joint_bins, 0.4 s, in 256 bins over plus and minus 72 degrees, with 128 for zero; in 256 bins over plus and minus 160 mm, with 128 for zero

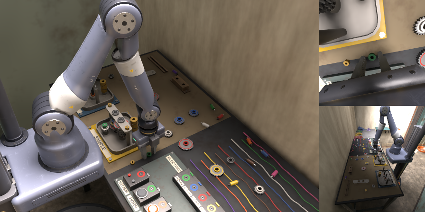R joints 16 42 121 0 17 69, 339 -79 16, 0 0 -100, 100 9 0, 33. Torso joints 585. Base. Camera -48 -752 939, 40 63 -67, 85 -53 1

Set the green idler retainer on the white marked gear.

128 128 128 130 127 125 0 128 128 128 128
